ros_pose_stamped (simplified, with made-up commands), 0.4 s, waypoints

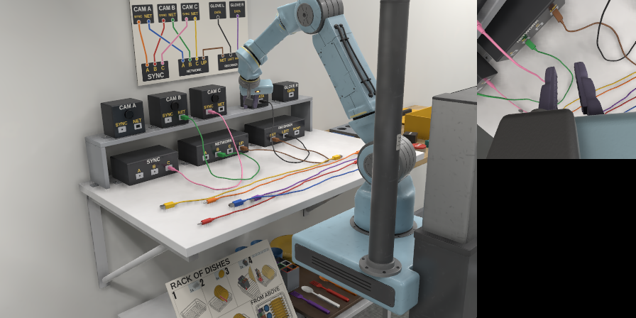R 638 -46 1073, 42 -23 -88, -48 -88 0, 22. Base. Camera -605 1013 1401, 74 -60 -30, -64 -77 -4
pose: {position: {x: 0.6383, y: -0.0458, z: 1.0732}, orientation: {x: 0.939, y: -0.241, z: 0.240, w: 0.061}}
gripper: {position: 0.0215}
base: {forward: 0.0000, left: 0.0000, turn_left: 0.000}

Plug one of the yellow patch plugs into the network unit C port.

pose: {position: {x: 0.5614, y: -0.1568, z: 1.0163}, orientation: {x: 0.863, y: -0.448, z: 0.205, w: 0.111}}
